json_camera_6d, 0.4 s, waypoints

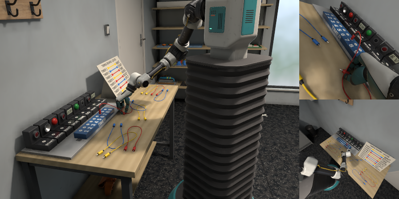R -163 78 1485, 7 98 21, -96 12 -26, 1, tips 15 35 125, 16 57 126, 6 44 69, -10 40 61, -21 39 55. Base. Camera 1307, -3 -94 -34
{"arm": {"position": [-0.163, 0.078, 1.485], "rotation": [0.284, 0.184, -0.941, -0.957, 0.122, -0.265], "gripper": 0.001, "thumb": [0.015, 0.035, 0.125], "index": [0.016, 0.057, 0.126], "middle": [0.006, 0.044, 0.069], "ring": [-0.010, 0.040, 0.061], "little": [-0.021, 0.039, 0.055]}, "base": [0.000, 0.000, 0.000]}

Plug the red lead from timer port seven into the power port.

{"arm": {"position": [-0.160, 0.075, 1.490], "rotation": [0.280, 0.183, -0.942, -0.958, 0.121, -0.261], "gripper": 0.000, "thumb": [0.016, 0.045, 0.121], "index": [0.018, 0.047, 0.122], "middle": [0.006, 0.044, 0.065], "ring": [-0.010, 0.041, 0.057], "little": [-0.021, 0.040, 0.053]}, "base": [0.000, 0.000, 0.000]}
